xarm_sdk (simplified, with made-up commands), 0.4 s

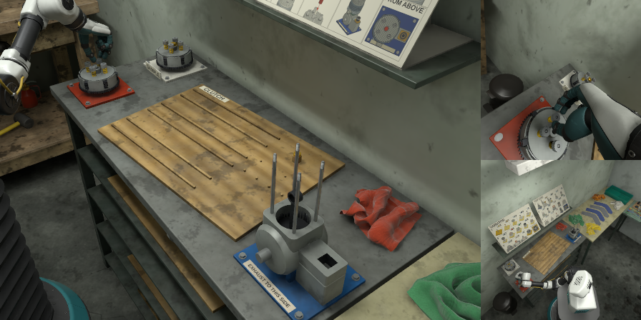R 530 -273 106, 1 0 -100, 88 -48 1, 19, tips 15 30 124, 24 64 126, 7 64 125, -10 40 65, -21 39 59. Base. Camera -761 -871 759, 78 10 -61, 13 -99 0
arm.set_servo_cartesian([529.9, -273.1, 105.5, 179.6, -0.2, 61.1])
arm.set_gripper_position(172)
arm.move_thumb(14.6, 29.6, 123.9)
arm.move_index(24.0, 63.7, 125.5)
arm.move_middle(6.5, 64.3, 125.2)
arm.move_ring(-10.0, 39.9, 64.9)
arm.move_little(-21.4, 39.2, 59.2)
base.move(0.0, 0.0, 0.0)

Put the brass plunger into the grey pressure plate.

arm.set_servo_cartesian([529.6, -272.6, 118.9, 179.7, -0.1, 61.1])
arm.set_gripper_position(173)
arm.move_thumb(14.8, 29.7, 123.9)
arm.move_index(24.1, 64.3, 125.7)
arm.move_middle(6.5, 64.6, 124.6)
arm.move_ring(-10.0, 40.0, 65.7)
arm.move_little(-21.1, 39.2, 59.2)
